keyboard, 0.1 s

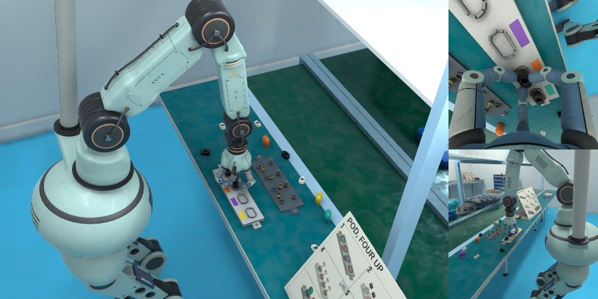R 53 1325 1248, 1 100 0, -79 1 61, 22, tips 0 -20 132, 16 9 132, -17 9 132. Base. Camera 1348, 1 69 73, 100 -1 0

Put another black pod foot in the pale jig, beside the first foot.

> f2 x15
